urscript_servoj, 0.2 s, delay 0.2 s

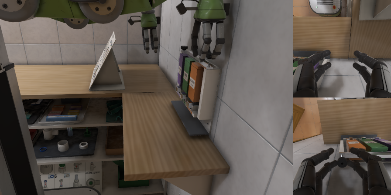R joints -9 17 59 43 107 162 27, 590 -115 290, 4 0 -100, 1 100 0, 40, tips 18 -28 147, 18 28 146, -18 18 145, -18 -19 145. L joints 8 -24 83 60 63 -150 -37, 482 250 241, 10 -1 -100, 1 100 0, 58, tips 18 37 146, 18 -37 146, -18 -37 146, -18 38 147. Torso joints 800. Base. Camera 344 -684 404, 12 91 -40, 99 -12 2
servoj([-0.1631, 0.3024, 1.0361, 0.7530, 1.8682, 2.8284, 0.4699]) # right
rq_move(174) # right
set_thumb([0.018, -0.028, 0.147]) # right
set_index([0.018, 0.028, 0.146]) # right
set_middle([-0.018, 0.018, 0.145]) # right
set_ring([-0.018, -0.019, 0.145]) # right
servoj([0.1422, -0.4182, 1.4431, 1.0511, 1.0940, -2.6112, -0.6442]) # left
rq_move(137) # left
set_thumb([0.018, 0.037, 0.146]) # left
set_index([0.018, -0.037, 0.146]) # left
set_middle([-0.018, -0.037, 0.146]) # left
set_ring([-0.018, 0.038, 0.147]) # left
set_torso([0.800])
set_base([0.000, 0.000, 0.0000])

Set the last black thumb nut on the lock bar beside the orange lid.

servoj([-0.1604, 0.2834, 1.0108, 0.7825, 1.9172, 2.7753, 0.5163]) # right
set_middle([-0.018, 0.006, 0.140]) # right
set_ring([-0.018, -0.007, 0.140]) # right
servoj([0.1423, -0.4169, 1.4310, 1.0586, 1.0876, -2.6034, -0.6508]) # left
rq_move(138) # left
set_index([0.018, -0.038, 0.146]) # left
set_middle([-0.018, -0.038, 0.146]) # left
set_torso([0.803])
set_base([0.000, 0.000, -0.0001])
